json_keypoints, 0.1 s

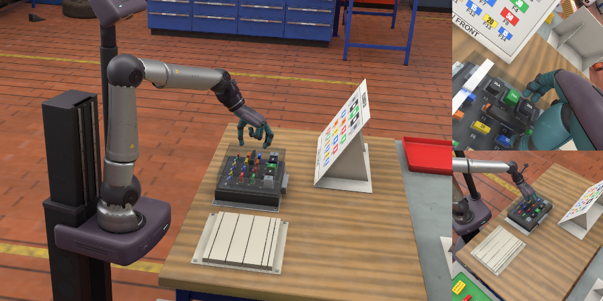R 327 377 156, 2 0 -100, 97 24 2, 60, tips 15 9 124, 24 84 125, 6 84 125, -10 41 62, -22 40 56. Base. Camera 909 -1320 935, -34 85 -41, 92 38 3
{"arm": {"points": [324.4, 376.7, 276.3, 287.9, 367.8, 155.5, 365.3, 386.7, 157.1], "thumb": [14.5, 9.1, 124.1], "index": [23.7, 83.7, 125.3], "middle": [5.7, 83.9, 125.1], "ring": [-9.9, 40.9, 62.2], "little": [-21.6, 39.6, 56.1]}, "base": [0.0, 0.0, 0.000]}

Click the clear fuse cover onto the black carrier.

{"arm": {"points": [312.2, 352.0, 318.8, 275.4, 342.9, 198.0, 353.5, 362.1, 199.5], "thumb": [14.6, 8.5, 124.1], "index": [23.5, 84.7, 125.1], "middle": [6.7, 84.0, 125.2], "ring": [-9.9, 40.9, 64.2], "little": [-21.6, 39.6, 58.1]}, "base": [-0.1, -0.1, 0.000]}
